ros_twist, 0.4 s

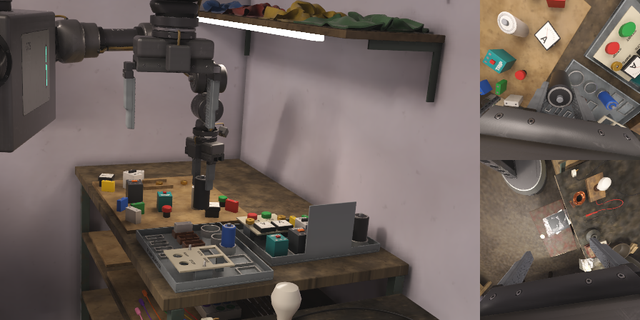R 460 -477 448, 0 0 -100, 97 26 0, 110. L 511 233 138, -1 0 -100, 66 -75 -1, 44. Camera 514 -1391 628, 6 97 -25, 100 -4 7

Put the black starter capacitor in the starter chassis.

right_twist: {linear: {x: 0.000, y: 0.000, z: 0.000}, angular: {x: 0.00, y: 0.00, z: 0.00}}
right_gripper: {position: 0.110}
left_twist: {linear: {x: 0.059, y: -0.089, z: -0.076}, angular: {x: -0.01, y: 0.00, z: -0.16}}
left_gripper: {position: 0.032}
